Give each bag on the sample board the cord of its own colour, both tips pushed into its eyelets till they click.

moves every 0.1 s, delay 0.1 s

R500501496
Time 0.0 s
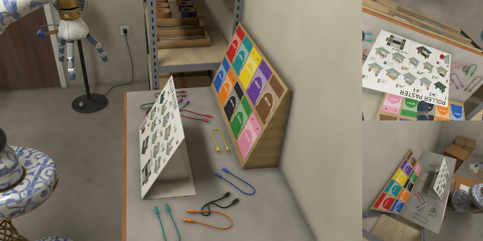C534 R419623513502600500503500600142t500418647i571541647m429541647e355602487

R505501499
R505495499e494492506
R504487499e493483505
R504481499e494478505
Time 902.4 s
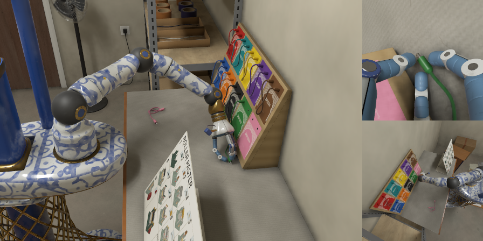C534 R546733528524574437473567569021t500481646i517507646m484507646e454644564

Rm499504501
Ri500505501m499505502
Ri500506501
Rm498506502
R498503496i499507502
R498504496m498507503
Ri499508502
Rm497508503
Ri500509502
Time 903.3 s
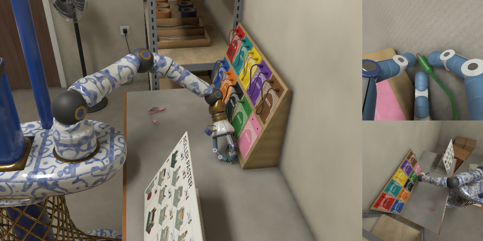C534 R547733528524574437474567570020t500481646i517507646m485507646e455644563

Rm496509503
Rt500505500i487495498m512495498
Ri485495496m514494496
Ri488496496
Ri493502498m507501498
Rt500501500i493504499m507503499
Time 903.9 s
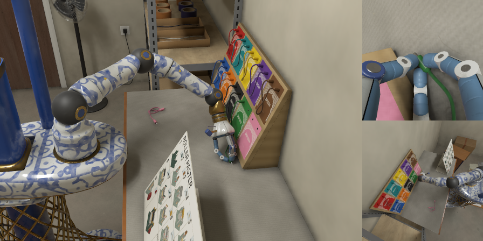C534 R547734528524574437474567570009t500486647i512502646m489502646e455644563

Rt500502500
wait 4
R497499497
R497495497
R497491497e515517489
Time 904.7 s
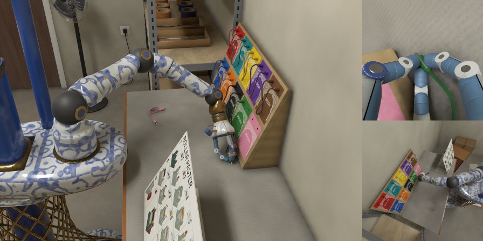C534 R547733528523574437474567570009t500487647i512505647m489505647e455644563

R495487498t500499500i492500497m508499497
R493486498i490498496m510497496
R493486497i488497496m511496496
R494491497i487496496
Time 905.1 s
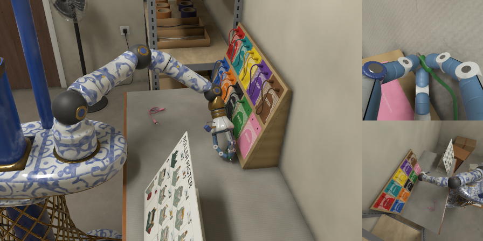C534 R545728527524575438474567570009t500487647i512506647m489505647e453640564

Rm512496496
hold
hold
R498491503502495498500
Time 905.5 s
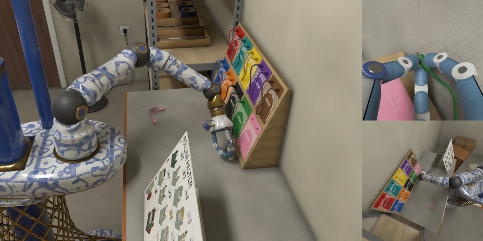C534 R545726527523574437474567570008t500487647i511504649m489504648e452639564

R497481507504490497500
R496473510508484495500
R495470510512479494500
R495469511515478495500
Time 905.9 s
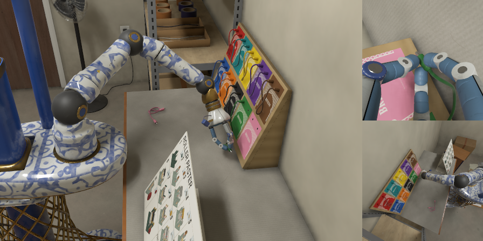C534 R545718531538578451464561570008t500487647i511504649m490503649e446627565

R496470512517477495500
R498472513519477495500
R499474514519477495500
R502477515517478495500
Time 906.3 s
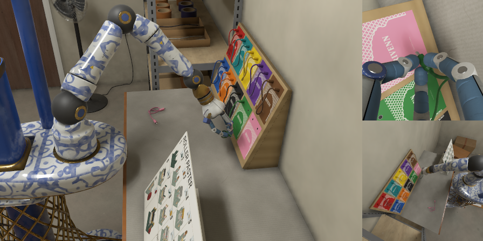C534 R544706538555583489443546568008t500486647i511503649m490503649e442599546

R503480515515480496500
R503482514514480497500
R503483514513480498500
R504483514513479499500
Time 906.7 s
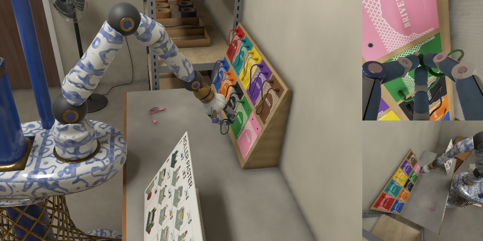C534 R546697545558578524426537556008t500486647i511503649m490503649e449587513

R507483514512479499500
R514483513511480499500
R518489512509484500500
R518497506506491500500
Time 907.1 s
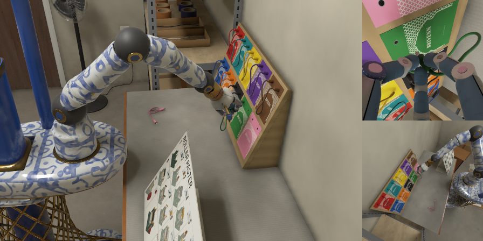C534 R550690553548572550413532537008t500486647i511503649m490503649e458594482

R513502502
R505502500
hold
hold
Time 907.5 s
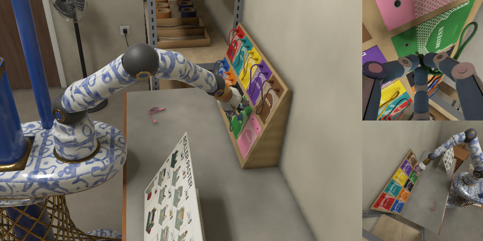C534 R555691554545571555411531533008t500486647i511503649m490503649e464602476

hold
hold
hold
R498497500
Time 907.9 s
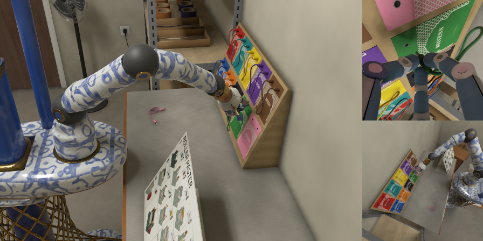C534 R555691554545571555411531533008t500486647i511503649m490503649e464603475

hold
hold
hold
hold
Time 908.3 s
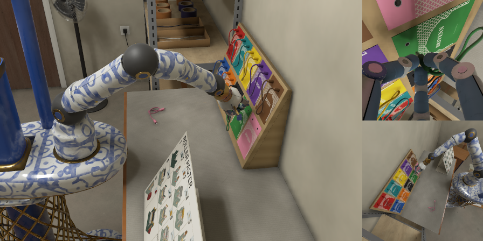C534 R555690554545571555411530534008t500486647i511503649m490503649e464603475

hold
hold
R502498500
R505497499501499500500
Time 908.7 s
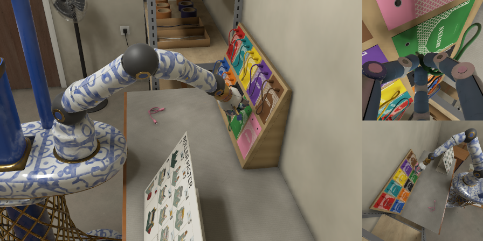C534 R556690554545571555411530534008t500486647i511503649m490503649e464603475

R505498498501499501500
R505500497
hold
hold
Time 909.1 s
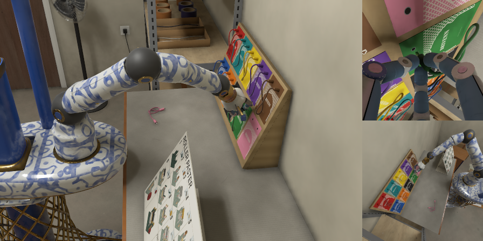C534 R559690553543571556410529533008t500486647i511503649m490503649e466605474

hold
hold
hold
hold
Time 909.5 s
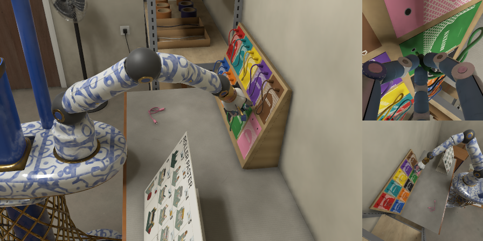C534 R559691553543571556410529533008t500486647i511503649m490503649e466605474

hold
hold
hold
hold
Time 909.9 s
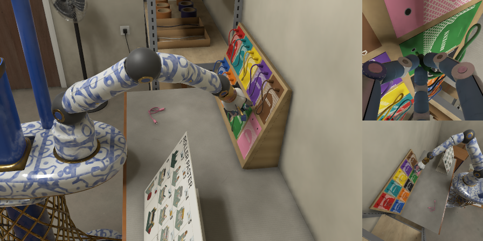C534 R559691553543571556410529533008t500486647i511503649m490503649e466605474

hold
hold
hold
hold
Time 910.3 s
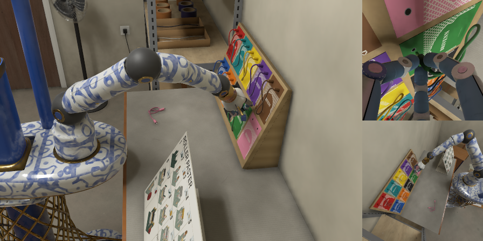C534 R559691553543571556410529533008t500486647i511503649m490503649e466605474

R500499500
R501499500
R502500500
R501500501
R500500503
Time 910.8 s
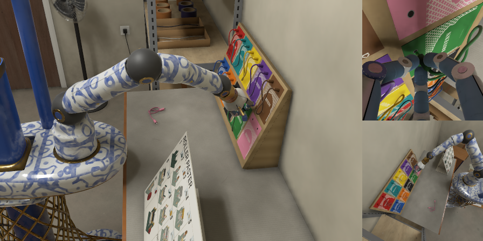C534 R560691553543571556410529533008t500486647i511503649m490503649e467606474

R500499503
R500499502
R501500501
hold
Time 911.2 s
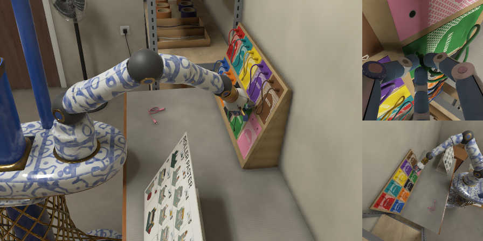C534 R560691554543571556410529533008t500486647i511503649m490503649e467607475

hold
hold
hold
R500499501
R501499501
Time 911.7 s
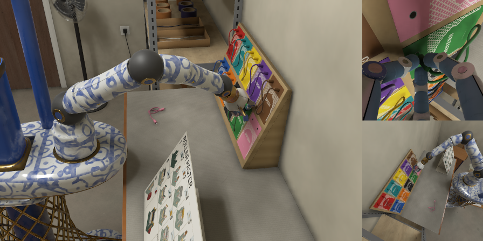C534 R561692554543571556410529533008t500486647i511503649m490504649e468607476

hold
R501499500
R501499499
R500500499
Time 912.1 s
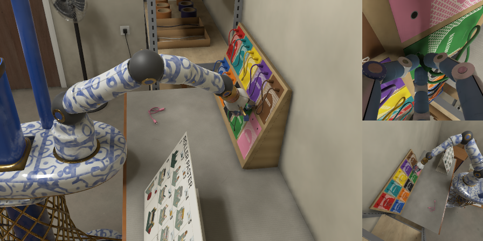C534 R561692555543571556410529533008t500486647i511504649m490504649e468607476

hold
hold
hold
R500499501
